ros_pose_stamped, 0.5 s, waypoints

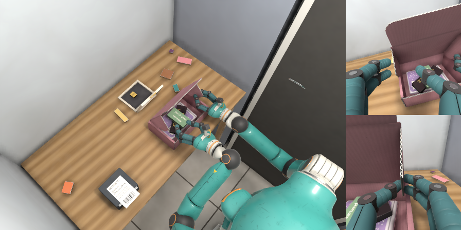R 583 -308 927, 100 5 -6, 5 -100 0, 0, tips 0 -8 145, 12 7 146, -12 7 146. L 489 -111 1025, 95 -4 -32, -12 -96 -25, 43, tips 0 31 146, 12 -30 146, -12 -30 147. Base. Camera 199 283 2023, 31 -35 -88, -71 -70 3
right_pose: {position: {x: 0.5826, y: -0.3079, z: 0.9271}, orientation: {x: -0.727, y: -0.021, z: -0.686, w: 0.017}}
right_gripper: {position: 0.0000}
right_thumb: {thumb_x: 0.0000, thumb_y: -0.0083, thumb_z: 0.1446}
right_index: {index_x: 0.0115, index_y: 0.0068, index_z: 0.1460}
right_middle: {middle_x: -0.0115, middle_y: 0.0066, middle_z: 0.1462}
left_pose: {position: {x: 0.4890, y: -0.1105, z: 1.0250}, orientation: {x: -0.804, y: 0.123, z: -0.578, w: 0.067}}
left_gripper: {position: 0.0434}
left_thumb: {thumb_x: 0.0000, thumb_y: 0.0308, thumb_z: 0.1456}
left_index: {index_x: 0.0115, index_y: -0.0296, index_z: 0.1462}
left_middle: {middle_x: -0.0115, middle_y: -0.0296, middle_z: 0.1466}
base: {forward: 0.0000, left: 0.0000, turn_left: 0.000}

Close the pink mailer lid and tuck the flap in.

right_pose: {position: {x: 0.5832, y: -0.3077, z: 0.9265}, orientation: {x: -0.726, y: -0.021, z: -0.687, w: 0.018}}
right_thumb: {thumb_x: 0.0000, thumb_y: 0.0051, thumb_z: 0.1374}
right_index: {index_x: 0.0115, index_y: -0.0048, index_z: 0.1403}
right_middle: {middle_x: -0.0115, middle_y: -0.0019, middle_z: 0.1430}
left_pose: {position: {x: 0.4896, y: -0.1463, z: 1.0882}, orientation: {x: -0.755, y: 0.295, z: -0.571, w: 0.127}}
left_gripper: {position: 0.0430}
left_thumb: {thumb_x: 0.0000, thumb_y: 0.0310, thumb_z: 0.1455}
left_index: {index_x: 0.0115, index_y: -0.0298, index_z: 0.1462}
left_middle: {middle_x: -0.0115, middle_y: -0.0297, middle_z: 0.1465}
